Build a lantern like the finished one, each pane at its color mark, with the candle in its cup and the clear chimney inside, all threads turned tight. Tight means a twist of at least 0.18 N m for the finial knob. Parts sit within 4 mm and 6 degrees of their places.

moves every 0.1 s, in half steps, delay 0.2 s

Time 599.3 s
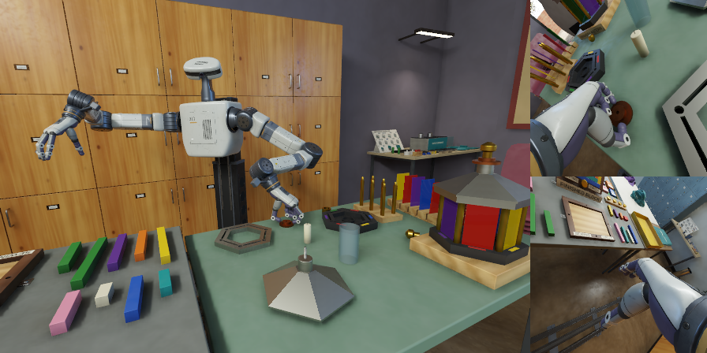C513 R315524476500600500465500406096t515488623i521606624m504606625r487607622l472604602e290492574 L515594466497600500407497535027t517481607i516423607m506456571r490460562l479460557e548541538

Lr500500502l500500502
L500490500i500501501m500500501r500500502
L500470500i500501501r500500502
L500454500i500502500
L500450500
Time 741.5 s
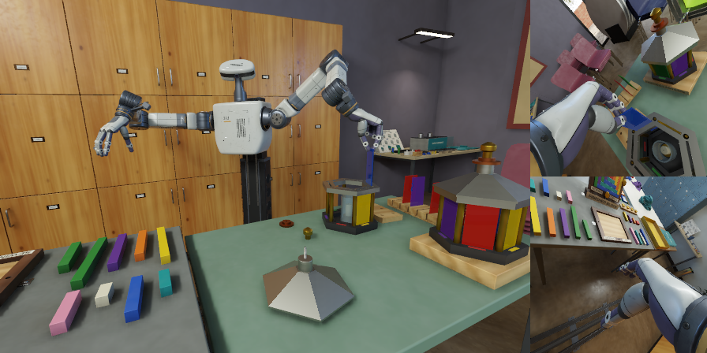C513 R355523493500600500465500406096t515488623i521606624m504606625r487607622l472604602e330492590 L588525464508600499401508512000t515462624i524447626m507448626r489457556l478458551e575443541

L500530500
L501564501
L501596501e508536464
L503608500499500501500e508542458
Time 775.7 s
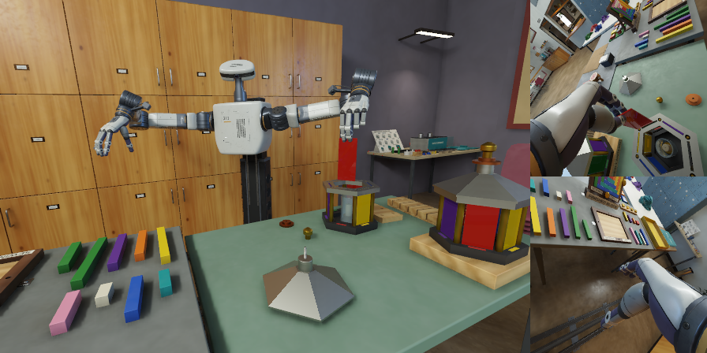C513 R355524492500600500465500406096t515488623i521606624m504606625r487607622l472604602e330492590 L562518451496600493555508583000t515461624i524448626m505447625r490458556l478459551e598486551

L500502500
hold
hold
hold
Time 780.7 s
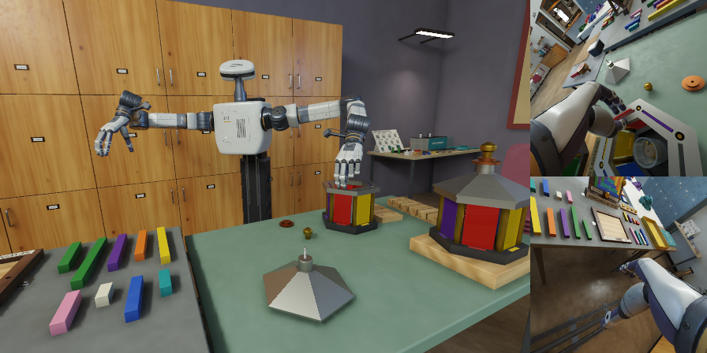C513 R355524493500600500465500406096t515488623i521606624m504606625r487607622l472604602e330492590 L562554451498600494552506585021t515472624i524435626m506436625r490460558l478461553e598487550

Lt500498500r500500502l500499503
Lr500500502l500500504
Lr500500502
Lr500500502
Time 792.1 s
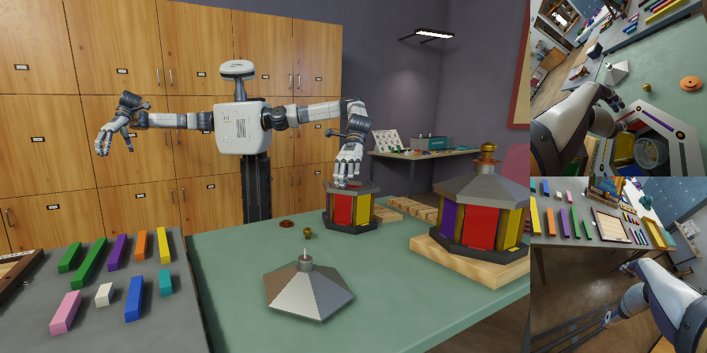C513 R355524493500600500465500406096t515488623i521606624m504606625r487607622l472604602e330492590 L562551451497600494555507583023t515472624i524434626m506435626r490459566l478461559e598486550

L606490504503472500500
L617500505503470500500
L620504505503468500500
L617506505503468500500
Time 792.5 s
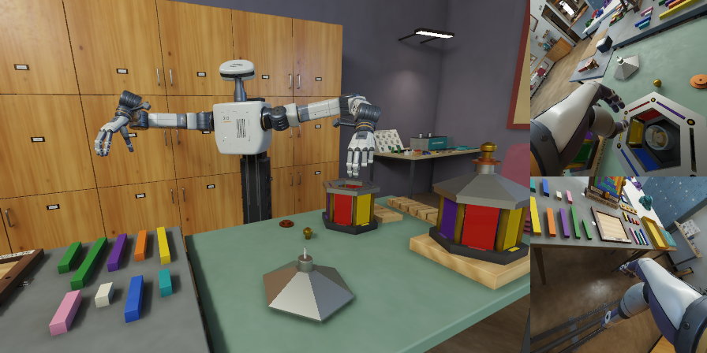C513 R355524493500600500465500406096t515488623i521606624m504606625r487607622l472604602e330492590 L577545452498600495543506590023t515472624i524434626m506435626r490459566l478461559e599482555

L616504506503468500500
L617504505503468497500
L619504506503468497500
L619506506504468499500
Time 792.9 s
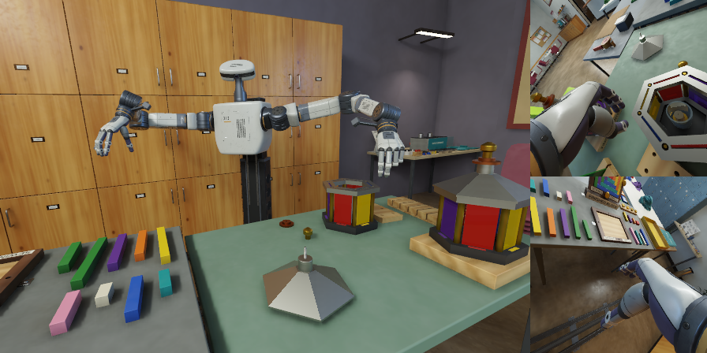C513 R355524493500600500465500406096t515488623i521606624m504606625r487607622l472604602e330492590 L597546453498600496525505597023t515472624i524434626m506435626r490459566l478461559e599481557

L619506506503468500500
L617506505501468499500
L617504505501468499500
L619506506503468497500
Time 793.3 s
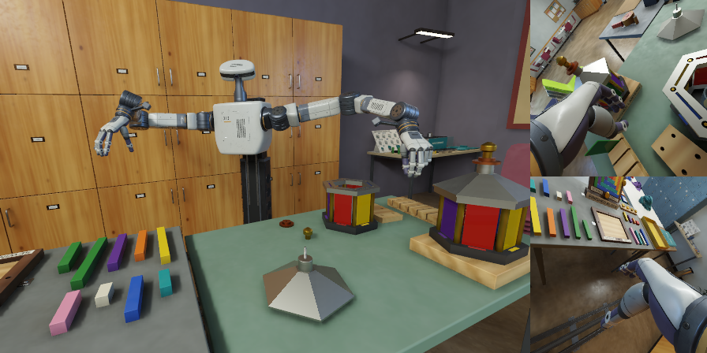C513 R355524493500600500465500406096t515488623i521606624m504606625r487607622l472604602e330492590 L623547455499600498501502600023t515472624i524434626m506435626r490459566l478461559e599484554

L617506505504470499500
L607512503501472499500
L571530504501480499500
L535542503501490499500
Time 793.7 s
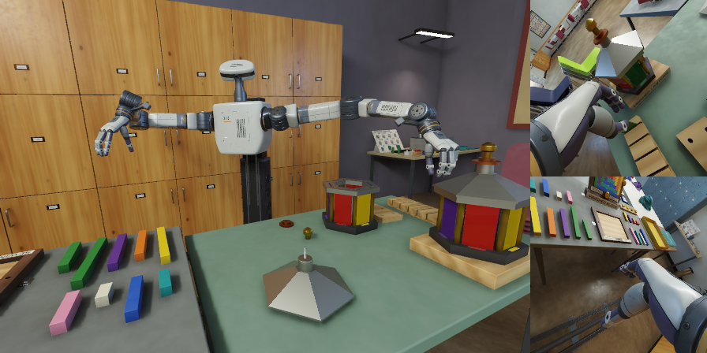C513 R355523493500600500465500406096t515488623i521606624m504606625r487607622l472604602e330492590 L646547456499600500480500598023t515472624i524434626m506435626r490459566l478461559e597493545

L510532502
hold
hold
hold
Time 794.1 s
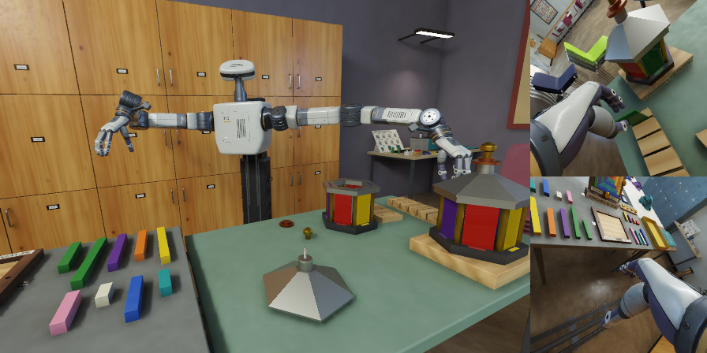C513 R355524493500600500465500406096t515488623i521606624m504606625r487607622l472604602e330492590 L653554456500600500474500597023t515472624i524434626m506435626r490459566l478461559e596497541

hold
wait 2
L501506499t500495500i500507500m500506500
L501512499
L500516497t500495500i500508500m500506500
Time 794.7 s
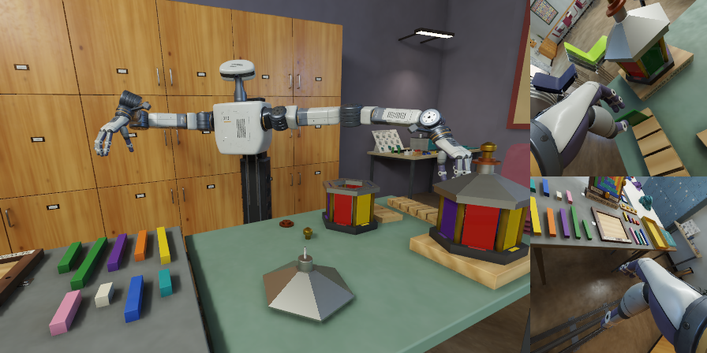C513 R355524493500600500465500406096t515488623i521606624m504606625r487607622l472604602e330492590 L653554456500600500474500597021t515471625i524435626m506436626r490459566l478461559e596497541

L501516499t500495500i500508499m500506500
L500514500t500495500i500507499m500506500
L500512500t500495500i500507500m500506500
Lt500495500m500506500
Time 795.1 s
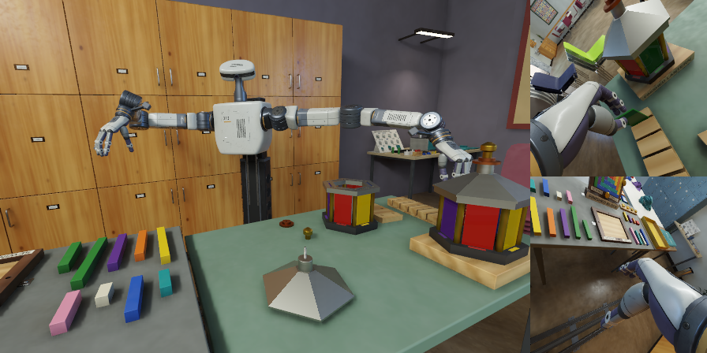C513 R355524493500600500465500406096t515488623i521606624m504606625r487607622l472604602e330492590 L653557456500600500474500597005t515465625i524446625m506444626r490459566l478461559e595498540

Lt500497499i499501499m500502499
Lt501492497i498503498m499503498r500500499l500500499
Lt501486495i498505497m499504497r500500497l501500497
Lt502486495i499507497m499506497
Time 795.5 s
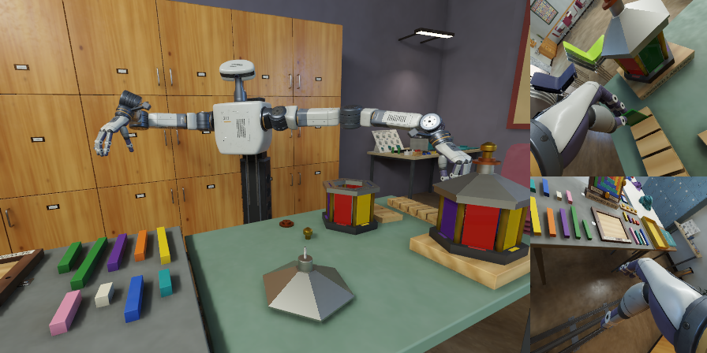C513 R355524493500600500465500406096t515488623i521606624m504606625r487607622l472604602e330492590 L653557456500600500474500597001t515463625i523447626m506447626r490459565l478461559e595499540

Lt501486495i499508497m500507497r500500497l501499497
Lr500500497l501499497
L500496500
L500472500r500500497l500500498
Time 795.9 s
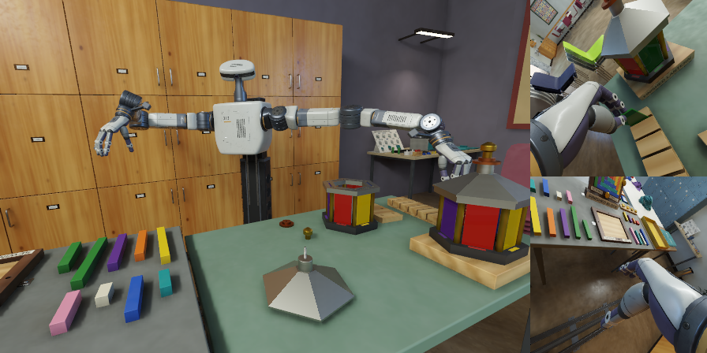C513 R355524493500600500465500406096t515488623i521606624m504606625r487607622l472604602e330492590 L653558456500600500474500597000t515462624i524448625m506448625r490459562l479460556e595499540

L500440500
L497410503r500499497l500500498
L493394504
L477390507499498499500
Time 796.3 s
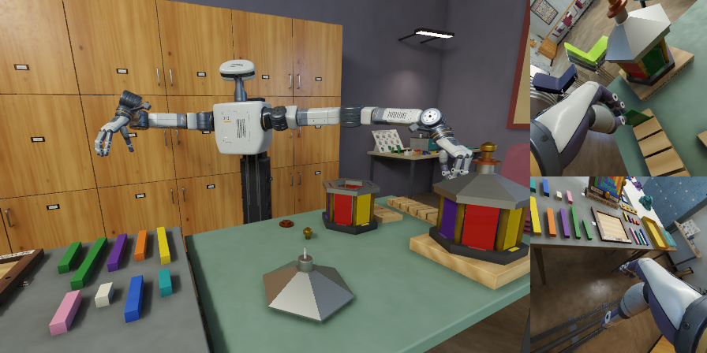C513 R355524493500600500465500406096t515488623i521606624m504606625r487607622l472604602e330492590 L653548456500600500474500597000t515462624i524448625m507447626r490459559l479460553e596496541

L458398510t502486495m499507496r499499498l500499499
L434414519499496499500
L415436525499494501500
L398460530499494501500r500499499l500499499e504420585
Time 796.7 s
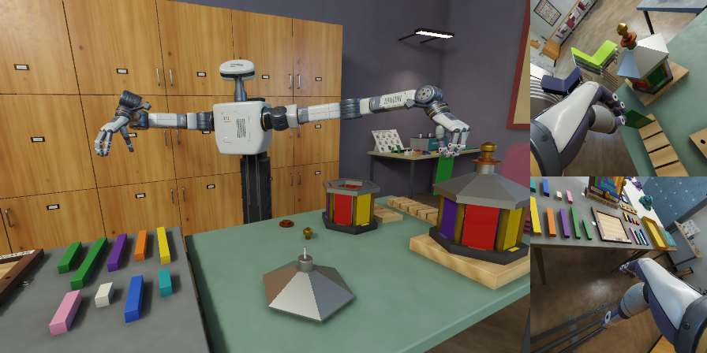C513 R355524493500600500465500406096t515488623i521606624m504606625r487607622l472604602e330492590 L647530457501600500473501596000t515462624i524448625m507447625r490458557l479460552e598490548

L391476531499494501500
L388486531499494501500
L389488529499494501500
L389488529499494501500
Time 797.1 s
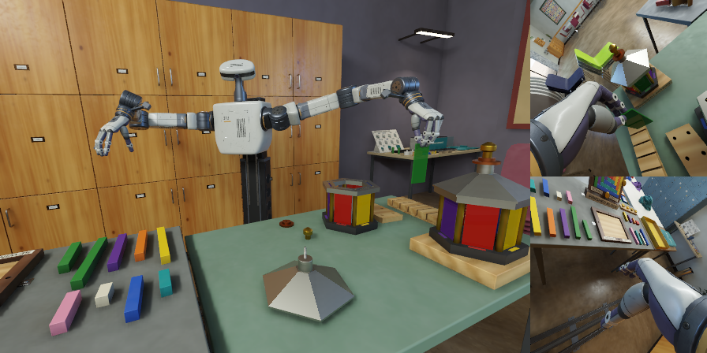C513 R355524493500600500465500406096t515488623i521606624m504606625r487607622l472604602e330492590 L626522464502600498468502595000t515462624i524448625m506447625r490457556l478458551e598472567

L389486529499494501500
L389486529499494501500
L388486531501494501500
L388486531501492501500
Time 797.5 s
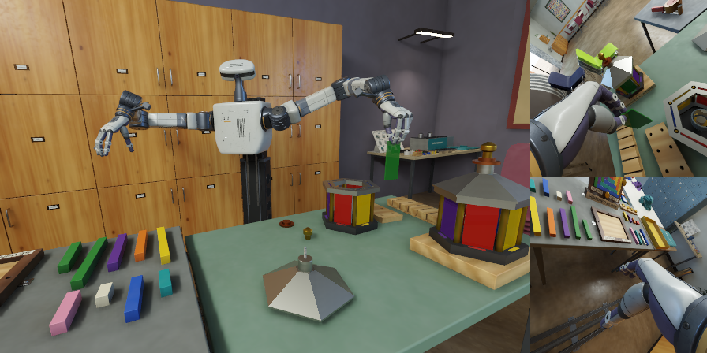C513 R355524493500600500465500406096t515488623i521606624m504606625r487607622l472604602e330492590 L604520469502600497464503593000t515462624i524448625m506447625r490457556l478458551e594461576

L391486531499492501500
L392486530499494501500
L392486530499494501500
L394490528499494501500
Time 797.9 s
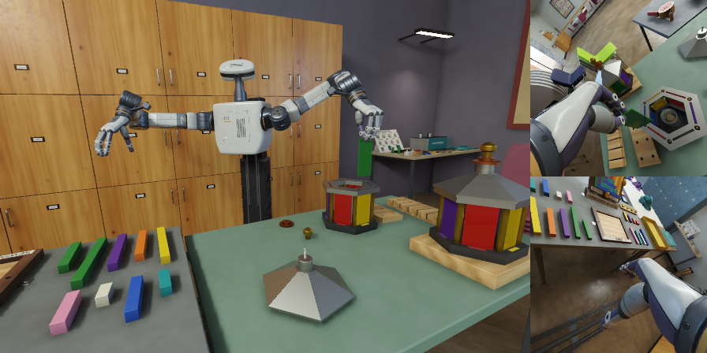C513 R355524493500600500465500406096t515488623i521606624m504606625r487607622l472604602e330492590 L583517475502600497460504591000t515462624i524448625m506447625r490457556l478458551e590454579

L405500526500494500500e485474489
L437520516e491486484
L471536507e499496484
L493532501
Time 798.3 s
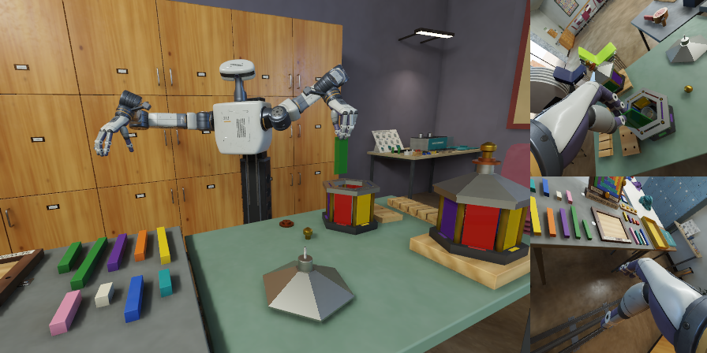C513 R355524493500600500465500406096t515488623i521606624m504606625r487607622l472604602e330492590 L565517480503600496457505590000t515462624i524448625m506447625r490457556l478458551e588449578

hold
hold
hold
hold
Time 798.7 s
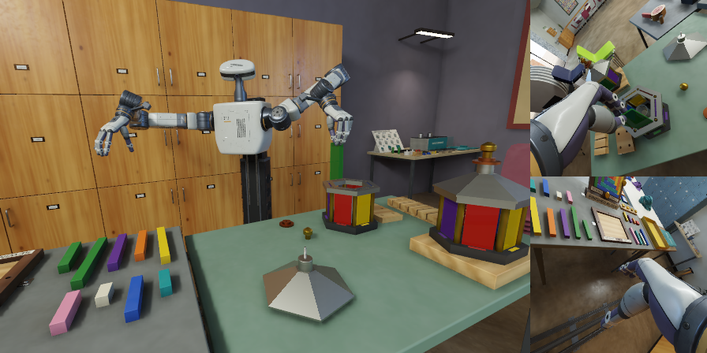C513 R355523493500600500465500406096t515488623i521606624m504606625r487607622l472604602e330492590 L564521480502600496457504590000t515462624i524448625m506447625r490457556l478458551e588450576

hold
hold
L515500505494496511500
L526500511489494521500
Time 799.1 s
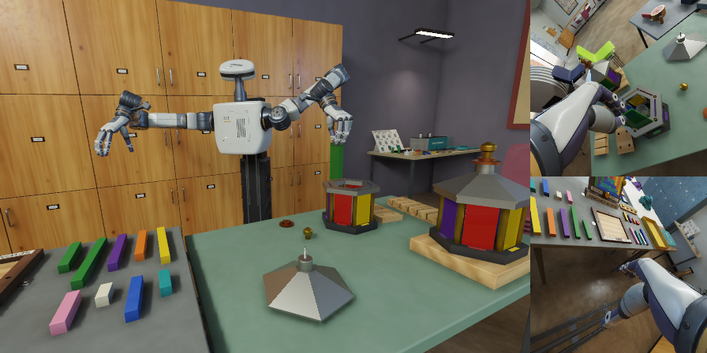C513 R355524493500600500465500406096t515488623i521606624m504606625r487607622l472604602e330492590 L564521480502600496457504590000t515462624i524448625m506447625r490457556l478458551e588450576

L526504511489496518500
L514508506495498510500
L505510503
L504508502
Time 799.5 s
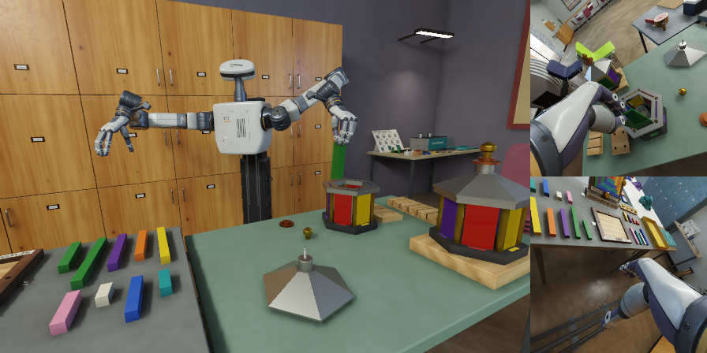C513 R355523493500600500465500406096t515488623i521606624m504606625r487607622l472604602e330492590 L568522482492599491454505589000t515462624i524448625m506447625r490457556l478458551e589452583

L507504505
L508502506i497508497m499506497
L505504503
L500510497500500497500
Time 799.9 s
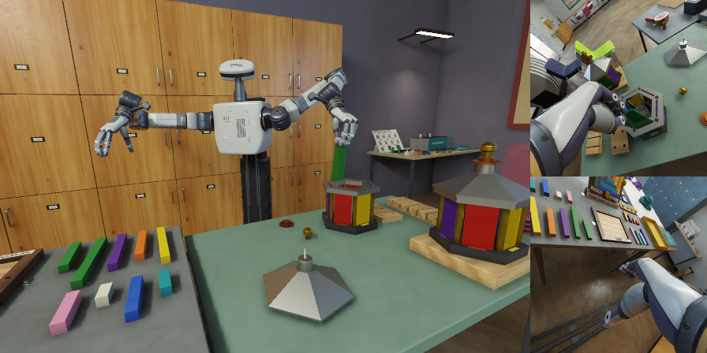C513 R355524493500600500465500406096t515488623i521606624m504606625r487607622l472604602e330492590 L569523482492599491454504588000t515462624i524448625m506447625r490457556l478458551e589453584

L482514489506500486500
L464514484510500478500
L468510486510500481500
L485504492
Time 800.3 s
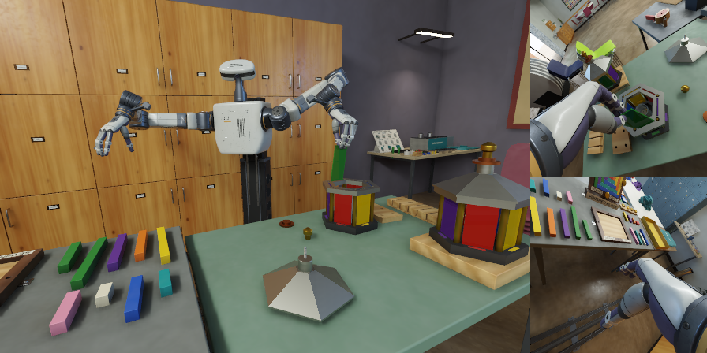C513 R355523493500600500465500406096t515488623i521606624m504606625r487607622l472604602e330492590 L567525482497600493454505589000t515462624i523448625m506447625r490457556l478458551e589452581

hold
hold
L500500500
hold
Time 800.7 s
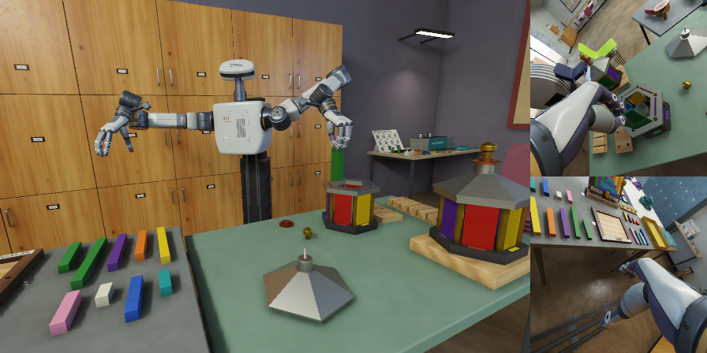C513 R355523493500600500465500406096t515488623i521606624m504606625r487607622l472604602e330492590 L565526480503600496454505589000t515462624i523448625m506447625r490457556l478458551e589452574

hold
hold
hold
L499530501
L499562499500502500500
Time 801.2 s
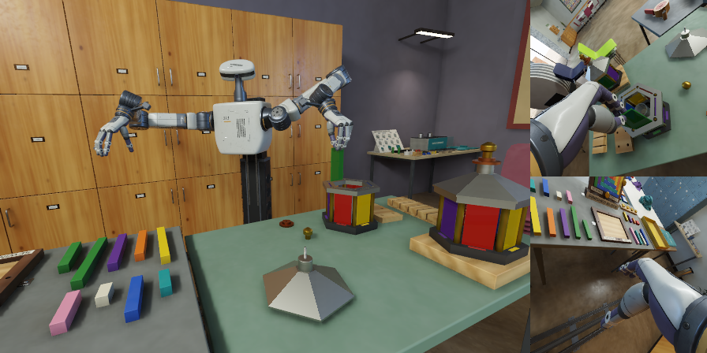C513 R355524493500600500465500406096t515488623i521606624m504606625r487607622l472604602e330492590 L564526480503600496454505589000t515462624i523448625m506447625r490457556l478458551e589452574

L499596499
L500606497499502499500
L499598499499502499500
L497578500
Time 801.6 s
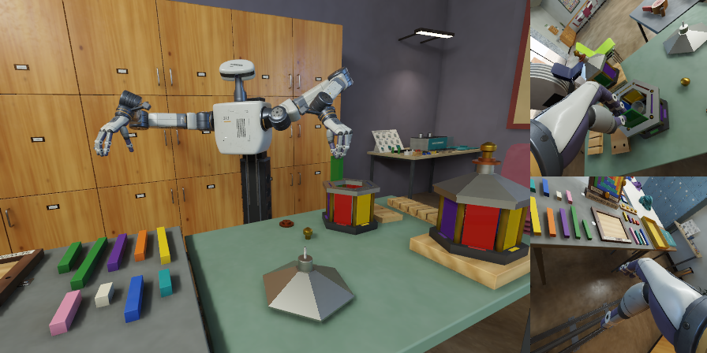C513 R355524493500600500465500406096t515488623i521606624m504606625r487607622l472604602e330492590 L564539480503600496455505589000t515462624i523448625m506447625r490457556l478458551e593458567

L497552500
L499532501t502487496
L500514500
hold
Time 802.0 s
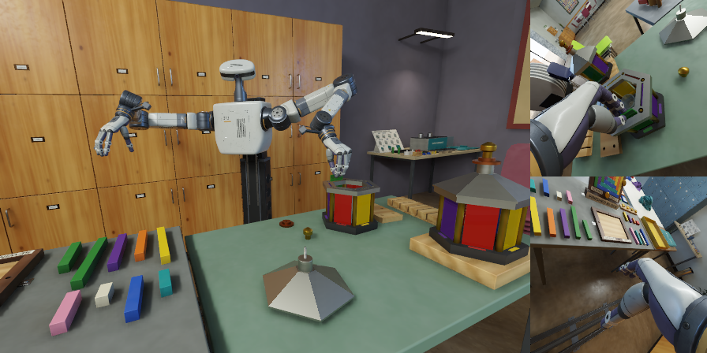C513 R355524493500600500465500406096t515488623i521606624m504606625r487607622l472604602e330492590 L564553480503600496456505590000t515462624i523448625m506447625r490457556l478458551e595465562

hold
L500500500
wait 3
Lt501493498i499504498m500503498
Lt500501500i500501500m500501500
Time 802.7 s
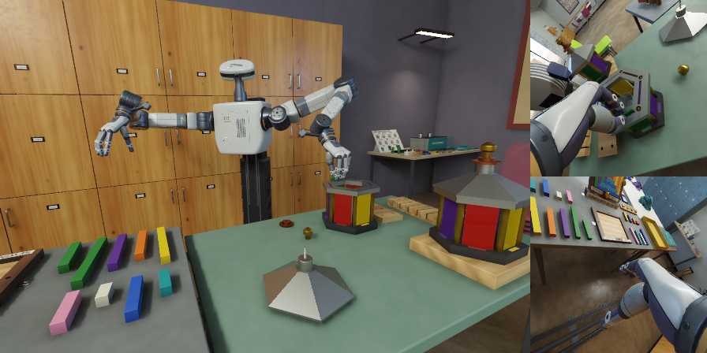C513 R355524493500600500465500406096t515488623i521606624m504606625r487607622l472604602e330492590 L564554480504600496456505589000t515462624i523447626m506447626r490457556l478458551e595465562

Lt500502500i500498500m500498500
Lt500504500i500496500m500496500
Lt500510500i501488500m500488500r500501502l500501501
Lt500512500i500488500m500489500r500502506l501503503
Lt500511500i500492500r500501505l501502505
Lt500508500r500501503
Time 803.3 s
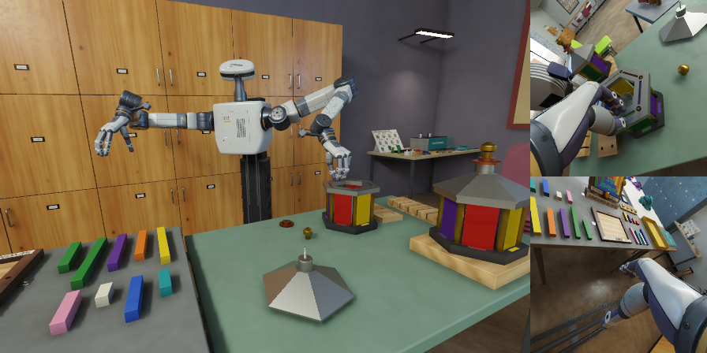C513 R355524493500600500465500406096t515488623i521606624m504606625r487607622l472604602e330492590 L564554480504600496456505589018t515470624i524437626m506437626r490459558l478460552e595465562

Lt500499500r500501505l500500502
Lt500496500r500501505l500499503
hold
Lt500497500l500500503
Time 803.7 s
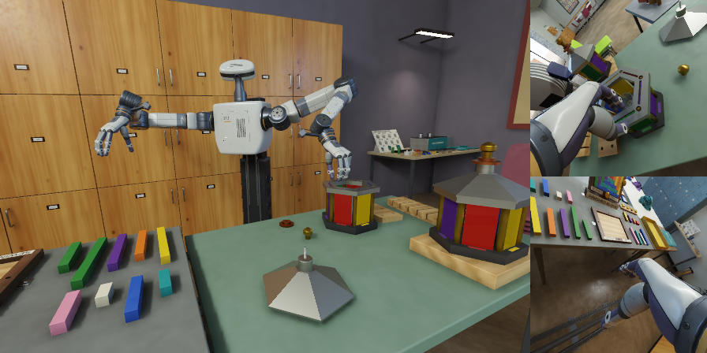C513 R355524493500600500465500406096t515488623i521606624m504606625r487607622l472604602e330492590 L564554480504600496456505589026t515476624i523435626m506434626r490460563l478461556e595465562

hold
hold
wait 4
L500470497
L498442491
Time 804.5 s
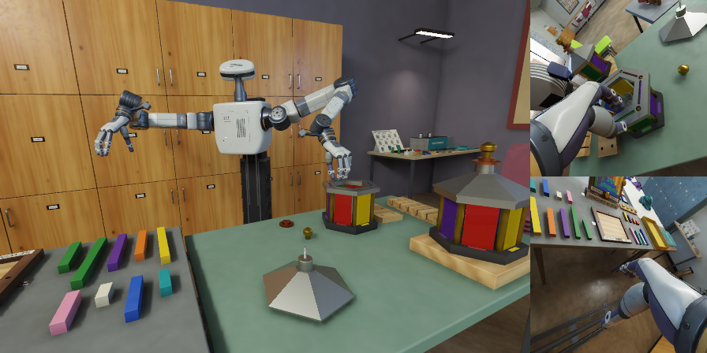C513 R355524493500600500465500406096t515488623i521606624m504606625r487607622l472604602e330492590 L564554480504600496456505589023t515472624i523435626m506434626r490460566l478461559e595465562

L489432461500496500500
L477442427501492501500
L470458398503488503500
L469466391503488503500
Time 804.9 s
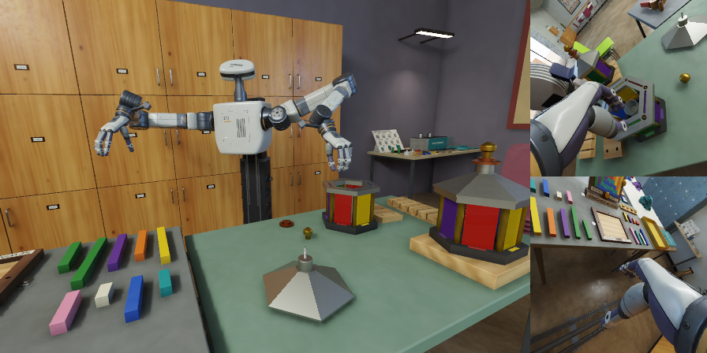C513 R354523493500600500465500406096t515488623i521606624m504606625r487607622l472604602e330492590 L562543473504600496454505588022t515472624i523435626m506434626r490460566l478461559e595465560

L474474411501490501500
L481476434500492500500
L486480445499492501500
L487482444500492503500e460672426
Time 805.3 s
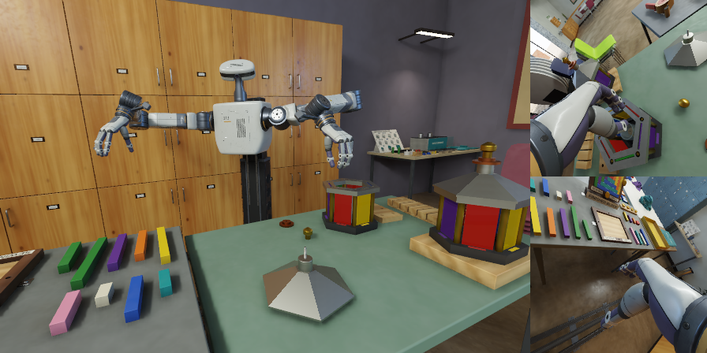C513 R355524492500600500465500406096t515488623i521606624m504606625r487607622l472604602e330492590 L557537455503600498448503585022t515472624i523435626m506434626r490460566l478461559e596488543

L481482428501490501500e430646404
L472474409501490501500e408604392
L465466398500490500500e397558385
L463464393500488500500e395520392
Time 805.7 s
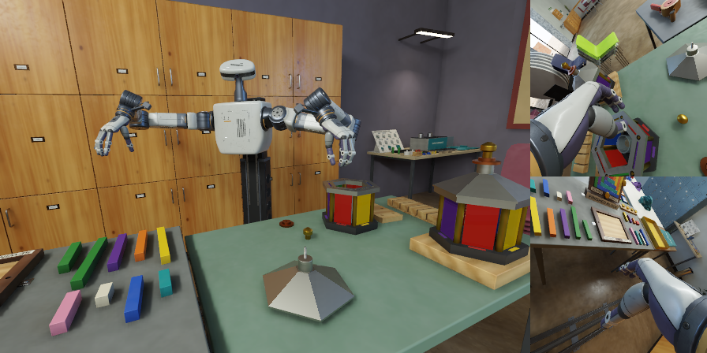C513 R355524493500600500465500406096t515488623i521606624m504606625r487607622l472604602e330493590 L554533442500600499442501582022t515472624i523435626m506434626r490460566l478461559e584517526

L468466405500490500500
L476474425500492500500
L487484455499494499500
L495492480
